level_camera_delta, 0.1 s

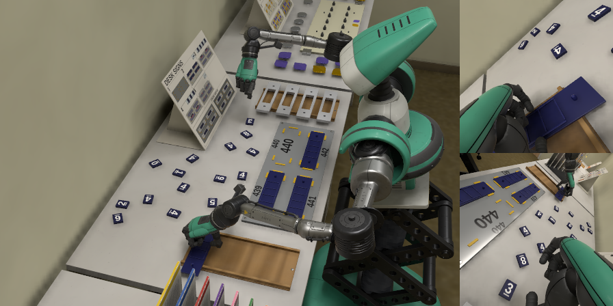R 82 1114 1779, 2 100 1, -18 1 -98, 30, tips 16 16 107, 16 77 107, 6 44 74, -10 40 66, -21 39 60. L -78 1225 1125, 0 100 -1, 96 0 -29, 27, tips 17 -18 107, 16 -77 108, 6 -43 74, -10 -40 66, -21 -39 60. Base. Camera 2023, 0 62 79, 100 0 0

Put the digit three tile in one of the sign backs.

R500500500500500500499t500500500i500500500m500500500l500500500 L501504500500500500501t500499500i500501500m500500500r500500500l500500499 B500500500
